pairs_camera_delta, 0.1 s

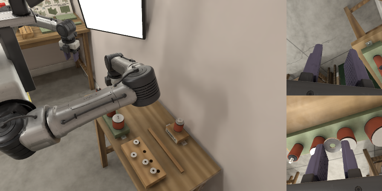R -135 -21 1023, -6 74 67, 42 63 -65, 26. L -402 -216 1168, -6 73 68, 97 20 -14, 39. Base. Camera 842, 6 -74 -67

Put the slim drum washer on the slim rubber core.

R: position x=-45 y=-16 z=+29 rotation rx=+0.2 ry=-0.1 rz=+0.0 grip=-8 | L: position x=+0 y=+0 z=+0 rotation rx=+0.0 ry=+0.0 rz=-0.1 | base forward=+0 left=+0 turn_left=+0.0
